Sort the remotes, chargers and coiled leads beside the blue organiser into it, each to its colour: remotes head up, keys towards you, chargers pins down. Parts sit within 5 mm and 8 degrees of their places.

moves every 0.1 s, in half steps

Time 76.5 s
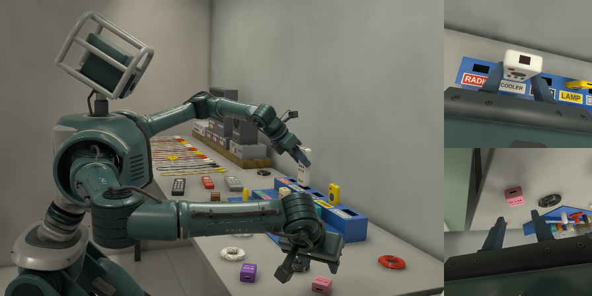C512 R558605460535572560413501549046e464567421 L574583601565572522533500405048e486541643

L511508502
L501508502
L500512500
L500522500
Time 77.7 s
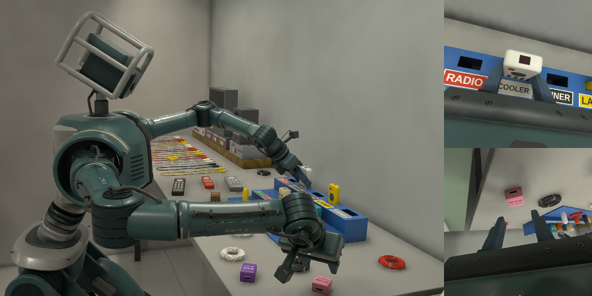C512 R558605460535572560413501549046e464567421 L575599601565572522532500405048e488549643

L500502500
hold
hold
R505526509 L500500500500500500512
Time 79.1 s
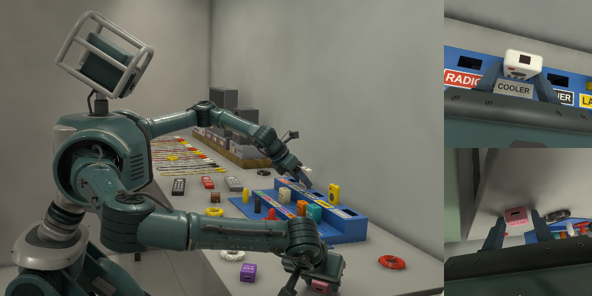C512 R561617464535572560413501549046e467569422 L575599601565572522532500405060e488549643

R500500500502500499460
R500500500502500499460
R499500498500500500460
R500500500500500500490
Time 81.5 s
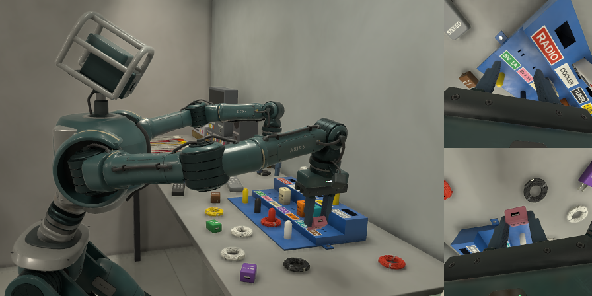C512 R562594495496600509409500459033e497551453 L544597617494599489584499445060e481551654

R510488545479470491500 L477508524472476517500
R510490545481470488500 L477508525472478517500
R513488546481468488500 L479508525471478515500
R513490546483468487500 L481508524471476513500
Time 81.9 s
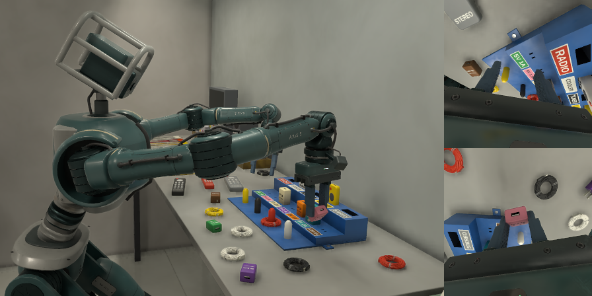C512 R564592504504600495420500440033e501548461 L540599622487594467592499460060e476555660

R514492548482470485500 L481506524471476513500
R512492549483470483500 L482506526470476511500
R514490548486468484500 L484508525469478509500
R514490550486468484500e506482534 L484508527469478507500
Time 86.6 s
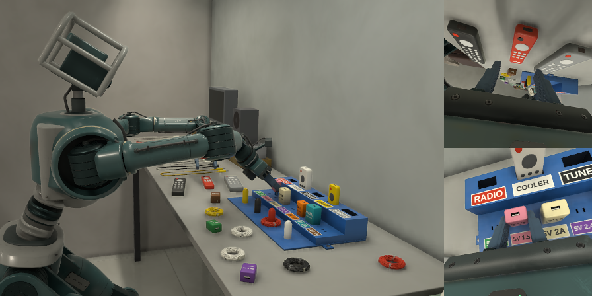C512 R551604603568569524533500406033e502551516 L490605667513569428598499518060e410567688

hold
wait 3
R501500497
hold
hold
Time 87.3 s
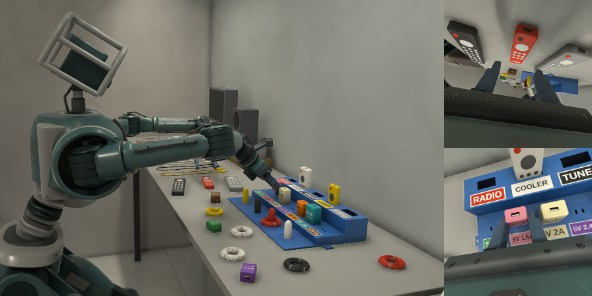C512 R551604603568569524533500406033e502551516 L490605667513569428598499518060e410567688

hold
R500502500
R498506501
R498510501
R498512501
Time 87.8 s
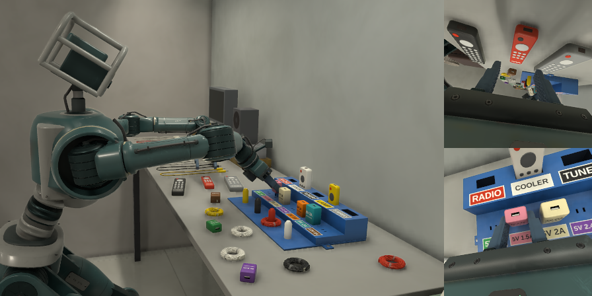C512 R551605603568569524533500406033e502552516 L490605667513569428598499518060e410567688

R500512500
R500512500
R500512500
R500512500
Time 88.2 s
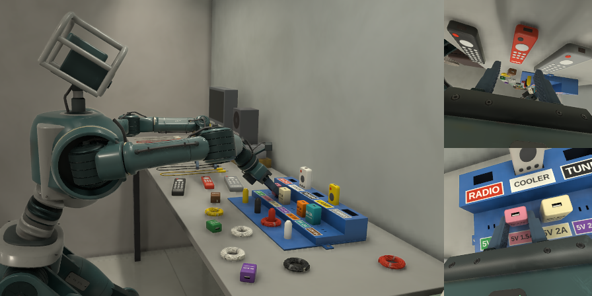C512 R551607603568570524533500406033e503553516 L490605667513569428598499518060e410567688

R500512500
R500512500
R500510500
hold
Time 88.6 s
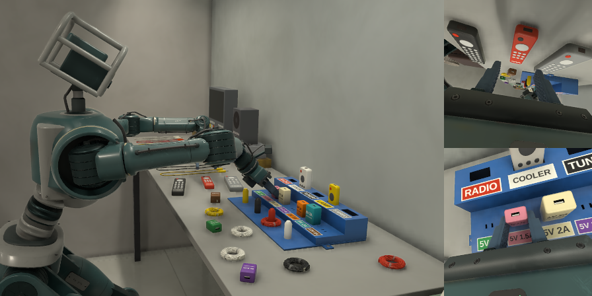C512 R551609603568569524533500406033e503555516 L490605667513569428598499518060e410567688

R500502500499498503500
hold
hold
hold
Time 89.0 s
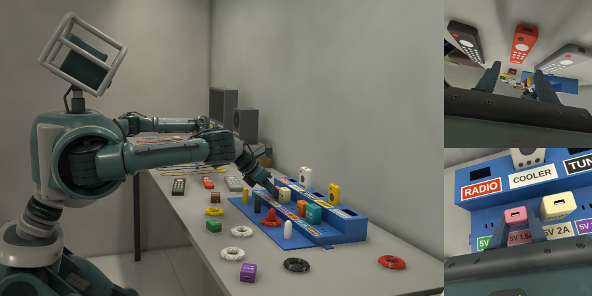C512 R551609603567570524534499406033e503555516 L490605667513569428598499518060e410567688

R500502500500500500510 L502526489
R500502500500500500508 L503548480498498501500
L502554478
L502540482
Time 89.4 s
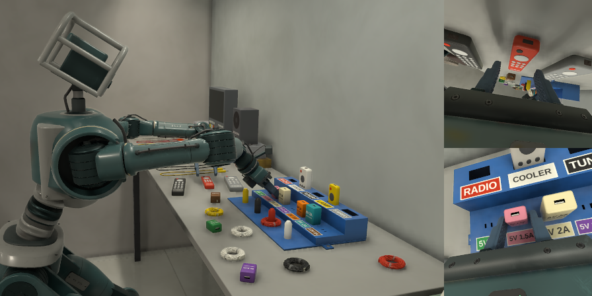C512 R551610603567570524534499406041e503555516 L490613664514568428598500519060e410570688

L501530487
L503520490
L500510496
hold
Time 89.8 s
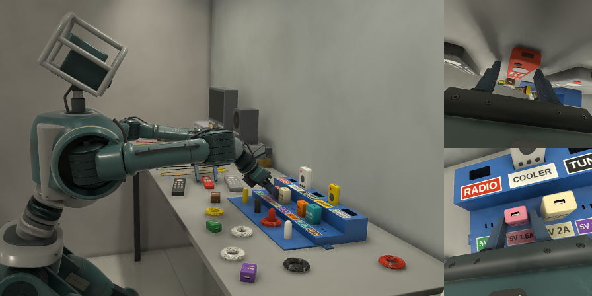C512 R551610603567570524534499406041e503555516 L491617662514568428598500519060e410572687

hold
hold
L501500502501500502460
L501500502501500502460
L502500499500500500460
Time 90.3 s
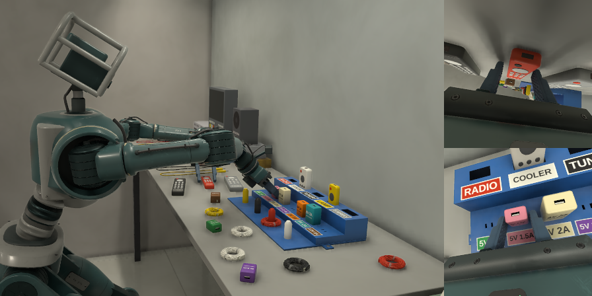C512 R551610603567570524534499406041e503555516 L491617662513568428598501519046e410572687

L500500500500500500460
L500500500500500500463
hold
R495492498 L499490498502502499500
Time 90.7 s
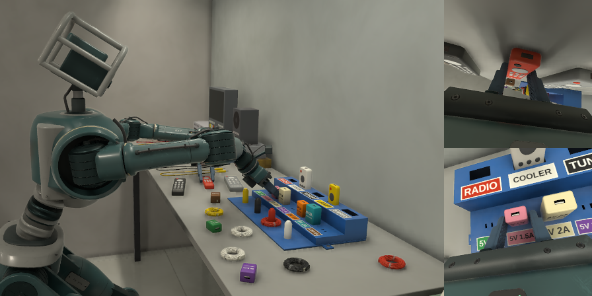C512 R551610603567570524534499406041e503555516 L491617662513568428598500519035e410572687

R483480494 L499476498504504500500
R471470485500506504500 L504462494511510500500
R465470479496512512500e495470493 L514458486520518501500
R464478471493518522500 L522460479526524501500
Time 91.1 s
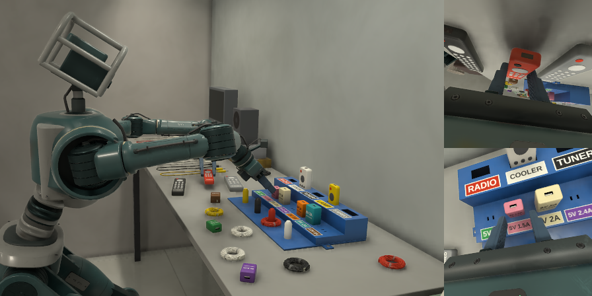C512 R545604599565574519529500404041e502551514 L493610660506576435600500509035e413568687

R465484462493524526500 L530464476529526502500
R466490455494526530500 L533468475528526500500
R466492453496526529500 L536470472529526498500
R467494452497526531500 L536472472529526498500
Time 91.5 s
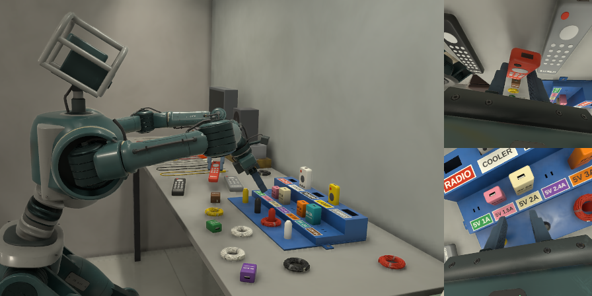C512 R538602590550586506511500401041e502548512 L500603655496587452600500490035e426562681

R467494452498526530500 L537472474528526496500e553458464
R469496452498526530500 L537474474528526494500e550462462
R467496452500524530500 L542474474529526491500
R468496454502526529500e501500468 L541476472527526492500
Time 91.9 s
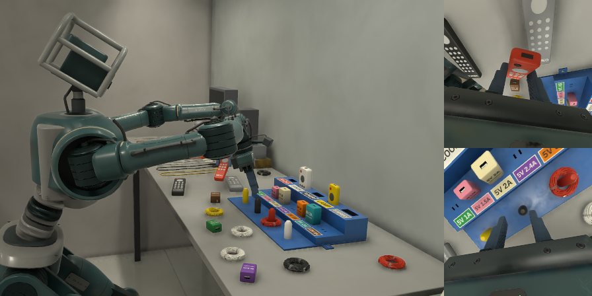C512 R531601580530595498492500400041e502548507 L508598650492596472596500471035e437555673

R467498452502526529500e499498464 L543476473526524490500
R468498454505526530500 L543478473526524488500
R469496456507526530500 L543478473527526488500
R469498456509526529500 L545478473527526486500
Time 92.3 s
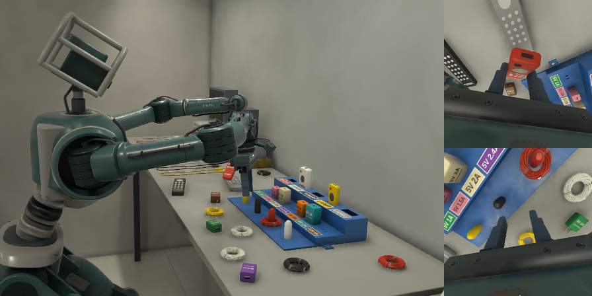C512 R525600570509600498473500404041e502549499 L517593644496600492589500454035e445549664

R469498456509524529500 L547478472524526485500
R470500458510524528500 L548478474524526485500
R470498458510526528500 L549478471524526483500
R471498457512526527500 L551478471523526481500
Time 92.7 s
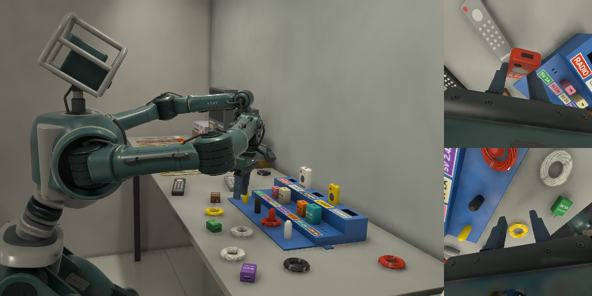C512 R519600561489599506456500410041e501552488 L527589638508599509579500438035e451545655

R472498459514526527500 L552478472521526482500
R472500459516526526500 L551480471520526480500
R472500459515526524500 L553482470520526478500
R473500461517526524500 L553482470520526478500
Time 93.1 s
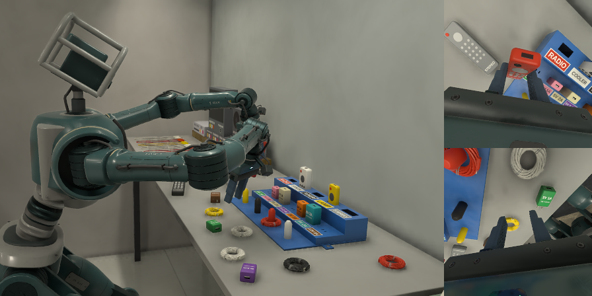C512 R513600553474595520440500420041e498557474 L538585632524595521566500425035e455542648

R473500461519526523500 L555480469519526476500
R474502463521526522500 L556482467517526477500
R474504465521524522500 L557484468514526475500
R474506465521524522500 L558488468514526474500
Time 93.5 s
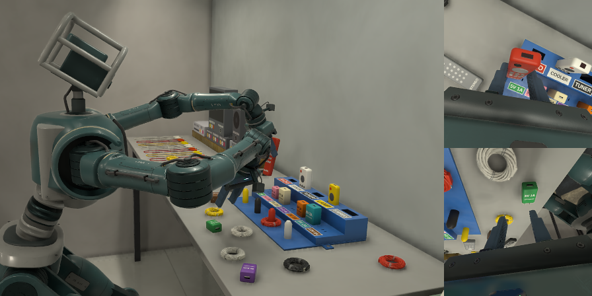C512 R507601545465585539426501433041e490562460 L550581626544586525550500414035e457541642

R476510464522526520500 L558490468514526474500
R477516472523526517500 L555498469512526474500
R481522484523522515500 L549508478511524477500
R487520494515516512500 L535514485506516483500
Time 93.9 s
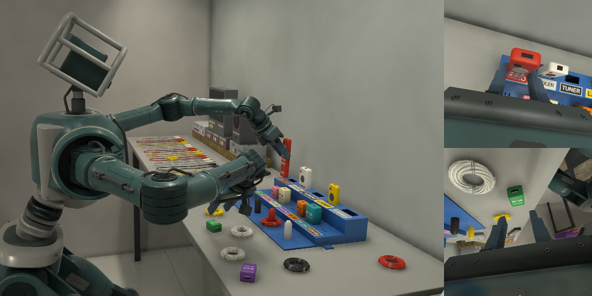C512 R503605540464573558416501446041e479566447 L561581620562575523534500406035e459543640

R495512498
hold
hold
L500500500500502500500
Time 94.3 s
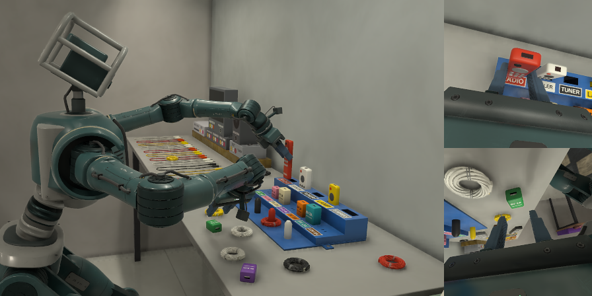C512 R503605540464572559415500448041e477567446 L562582620564573522533500406035e459544640

L500500500
L500500500500500500500
L510500505
L531504510499500498500
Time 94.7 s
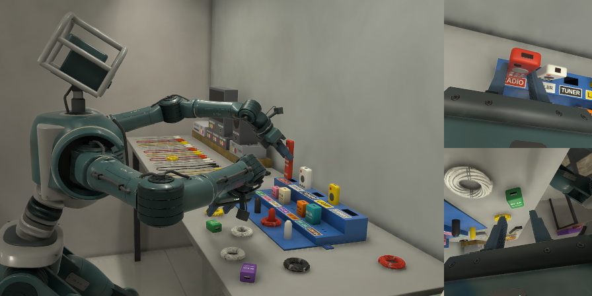C512 R503605540464572559415500448041e477567446 L563582620564573522532500405035e459545640

L536508510
L521508505
L505506502
L500510500
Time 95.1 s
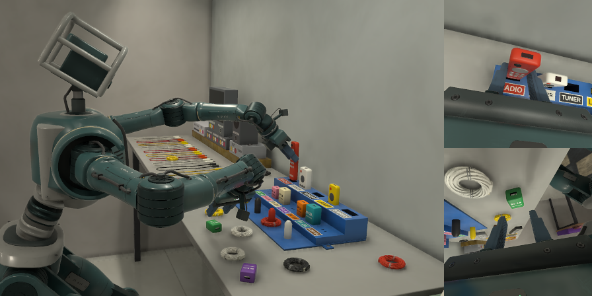C512 R503605540464572559415500448041e477567446 L567584621565573522532499405035e461547636

L500520500
L500528500
L498536501
L500544500
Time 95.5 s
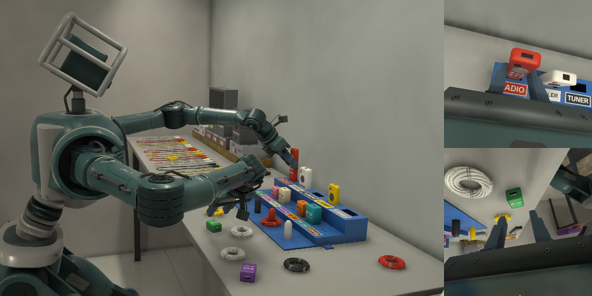C512 R503605540464572559415500448041e477567446 L567590621565573522532500405035e462550637

L500544500
L500542500
L500534500
L498524501
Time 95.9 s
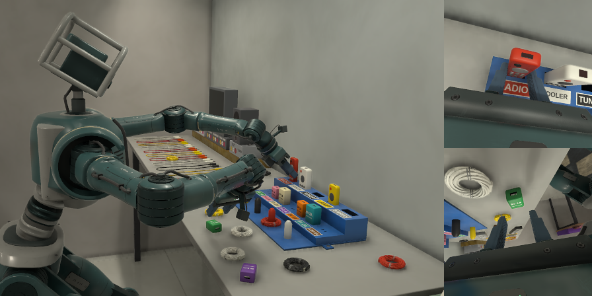C512 R503605540464572559415500448041e477567446 L567598621565573522532500405035e462554637

L498514501
hold
hold
R495526510500500500505 L500502500500500500513
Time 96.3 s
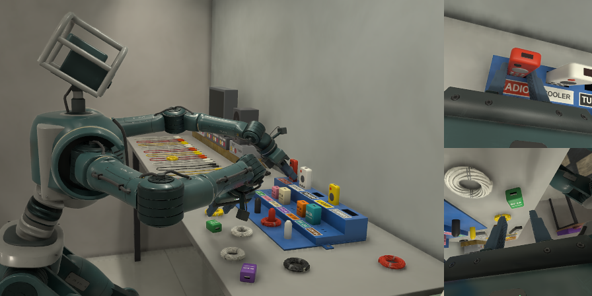C512 R503606540464572559415500448041e477567446 L567599621565573522532500405035e462554638

R490550519e506506504
R488554519
R494540513
R495530510
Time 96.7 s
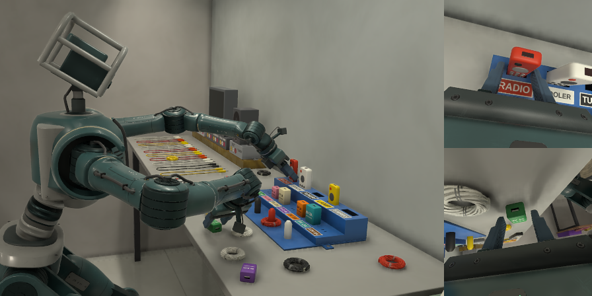C512 R500616543464572559415500448046e479569447 L567600621565573522532500405048e462554638

R496520508
hold
hold
R500500500
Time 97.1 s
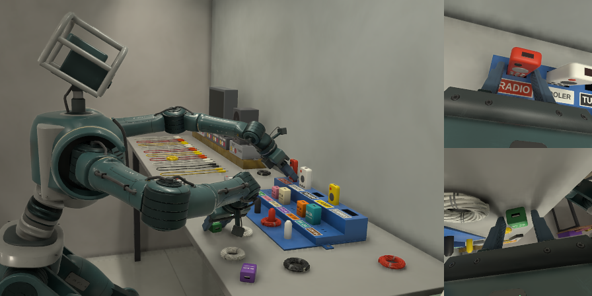C512 R500617544464572559415500448046e479569448 L567600621565573522532500405048e462554638

hold
R500500500500502500460 L500500500500500500523
R500500500500502500460
R500500500500500500460
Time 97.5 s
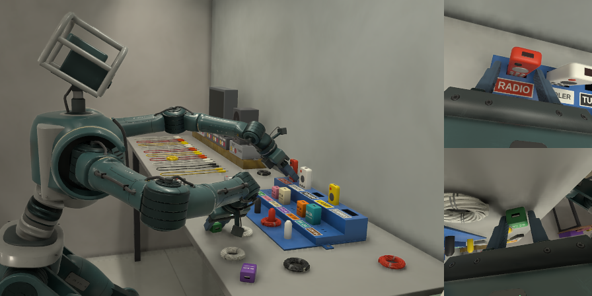C512 R500617544464572560414500448031e479569448 L567600621565573522532500405064e462554638

R500500500500498500465
hold
R500490500 L492490496
R500474500497498497500 L480476492
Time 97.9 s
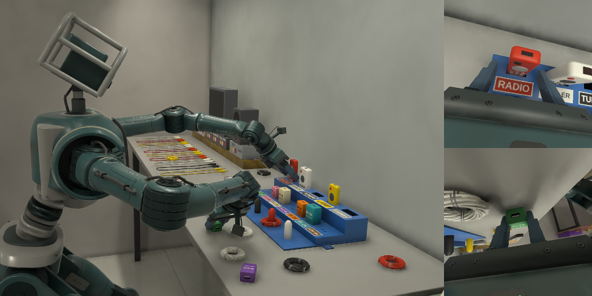C512 R500616544464572559415500448029e479569448 L566598621565573522532500405071e462554638

R501458504489490493500 L462466501500494500500
R505452509483482489500 L444468523499486503500
R511456517479476484500 L431476551500476504500
R518460525477474483500 L423484575500470504500
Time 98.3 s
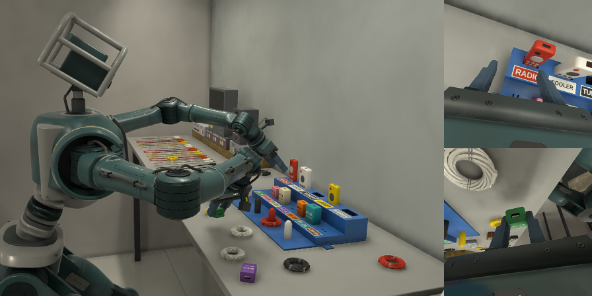C512 R502607546464582545423501437029e485566453 L554592627561574529543500410071e457547647

R521466535476474481500 L418492590498466505500
R525470540478476480500e548460572 L418496596498466505500
R528476541482476479500e542462574 L420498596498466505500e449482559
R530478542482476479500 L420500596498466505500e448482555
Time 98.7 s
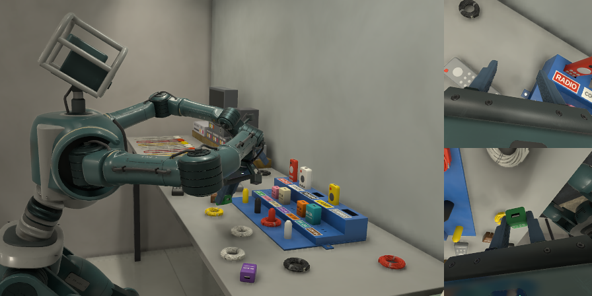C512 R507601555470592525435500424029e495559468 L537591646551576541564500423071e447543660

R532480546483474476500 L421502597496464506500
R532484546483474476500 L422504595495466504500
R533486548485474476500 L423504597497466503500
R533488550484476474500 L423502597497466503500
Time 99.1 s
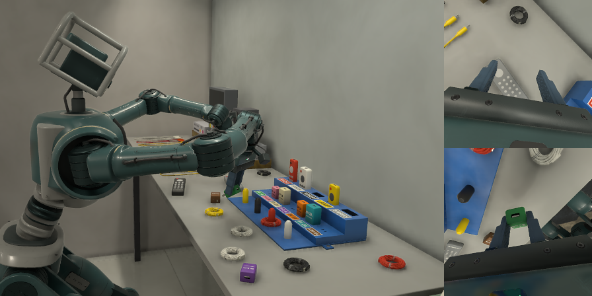C512 R514597564483598509451500413029e501552485 L521592666538578550580499441071e435542672

R535488549486476473500 L426504593495466504500
R535490549488476474500 L426504593495466504500
R536492553490474474500 L425504596497466503500
R536494553490474472500 L425506596497466503500
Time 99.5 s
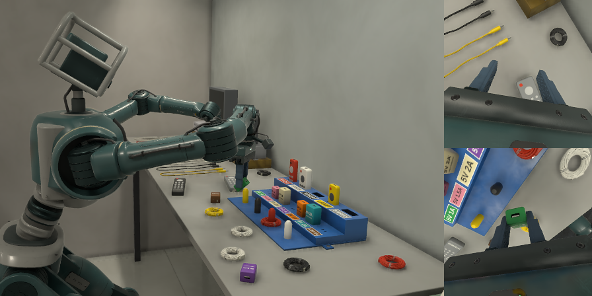C512 R521595575501600499467500406029e502548501 L505592686523580555592499462071e423543680

R536494553491476471500 L428506593497466503500
R539494554493476470500e492480558 L426506595494464502500e447508524
R537496555494476472500e490482555 L428508593496466501500e449508519
R537496555495474470500 L428508593496466501500e451512518
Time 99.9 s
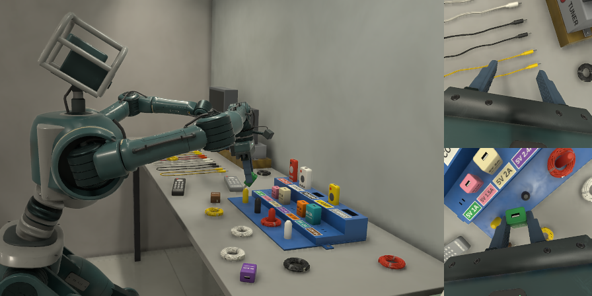C512 R529594587522597496484499401029e501544513 L489594705508582556599500486071e411546685

R537498555498474471500 L428510593496466501500e457514516
R538500556498476471500 L428510595496466500500
R537504559500476470500 L430510594496468500500
R537504559500474470500 L428512595496466500500
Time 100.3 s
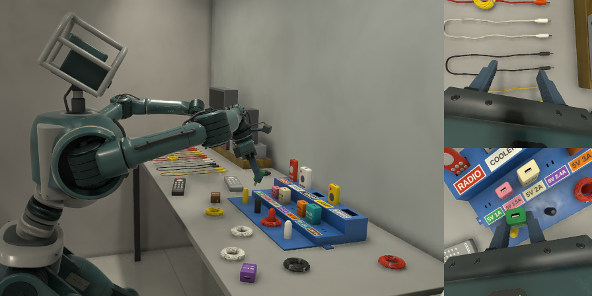C512 R536594599543590501503499400029e499544523 L474596725495585553599499510071e403549688

R537506559502474471500 L428512593496466500500
R534510558504476471500 L430514592496466500500
R533516556506476470500 L430516594496466500500
R531522555506474470500 L432518593496468500500
